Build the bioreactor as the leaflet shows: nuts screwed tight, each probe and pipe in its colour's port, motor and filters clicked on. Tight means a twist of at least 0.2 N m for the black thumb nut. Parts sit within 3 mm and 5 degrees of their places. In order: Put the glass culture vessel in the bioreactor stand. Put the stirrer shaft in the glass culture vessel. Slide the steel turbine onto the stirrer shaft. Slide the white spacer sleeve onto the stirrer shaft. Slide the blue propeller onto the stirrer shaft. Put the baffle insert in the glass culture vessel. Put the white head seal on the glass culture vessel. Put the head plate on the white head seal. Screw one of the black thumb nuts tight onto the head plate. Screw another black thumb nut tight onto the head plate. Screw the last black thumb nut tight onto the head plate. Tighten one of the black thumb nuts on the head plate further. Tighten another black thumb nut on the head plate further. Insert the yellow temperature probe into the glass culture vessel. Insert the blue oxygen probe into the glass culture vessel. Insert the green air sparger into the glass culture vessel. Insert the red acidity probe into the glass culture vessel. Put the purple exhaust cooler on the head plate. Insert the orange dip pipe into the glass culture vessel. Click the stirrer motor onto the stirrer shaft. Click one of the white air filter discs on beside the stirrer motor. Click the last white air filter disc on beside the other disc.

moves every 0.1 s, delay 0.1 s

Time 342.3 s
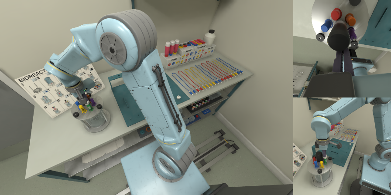C551 R425614338500600500563500578004e492525311

hold
R500500500500500500510
R500500500500500500508
hold
hold
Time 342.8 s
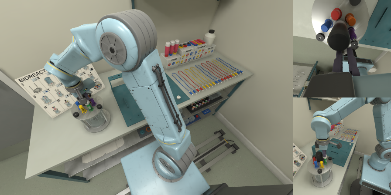C551 R425614338500600500563500578015e492525311

hold
R499500499
hold
R499500499
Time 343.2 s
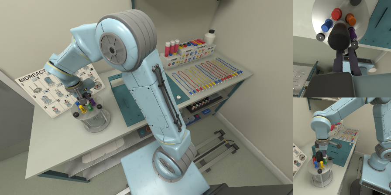C551 R424614338500600500563500578014e492525311

hold
hold
hold
R503487501
R508477503500500500505
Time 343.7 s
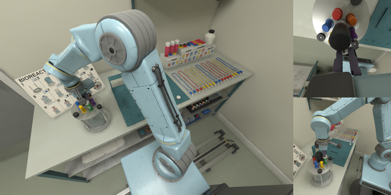C551 R425613338500600500563500578014e492525311

R524485508501499500500
R539501514500497500500
R547512516500497500500
R548517517500497500500
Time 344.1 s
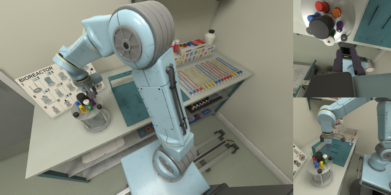C551 R437609342500600500561500579019e500522308

R546519517500497500500
R546519517500497499500
R547519516
R547519516500498500500
